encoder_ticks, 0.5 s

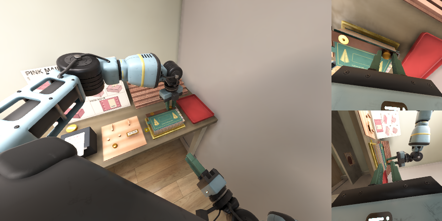R joints 73 46 -98 130 -63 -35 13, 373 4 90, 56 83 -1, -1 1 100, 22. L joints 122 24 -105 71 -83 77 101, 619 169 77, 1 0 -100, 82 -57 0, 29. Torso joints 374. Base. Head 22 47. Camera 200 30 515, 63 25 -73, 37 -93 0
2880,2570,934,3528,1333,1649,2197,22,3433,2324,852,2853,1099,2926,3195,29,374,0,0,2048,2297,2583

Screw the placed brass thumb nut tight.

2880,2570,934,3527,1332,1650,2198,22,3447,2318,825,2851,1117,2913,3862,0,374,0,0,2048,2296,2582
